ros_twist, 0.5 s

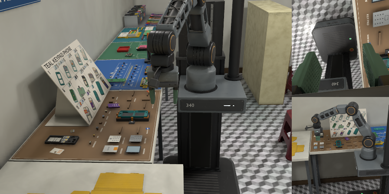R 511 -131 180, -1 0 -100, 2 -100 0, 62. Base. Camera 1371 -40 580, -90 -16 -41, -15 99 -6

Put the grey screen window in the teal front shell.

twist: {linear: {x: 0.085, y: -0.180, z: -0.170}, angular: {x: -0.01, y: -0.01, z: 0.04}}
gripper: {position: 0.062}
cmd_vel: {linear: {x: 0.000, y: 0.000}, angular: {z: 0.000}}
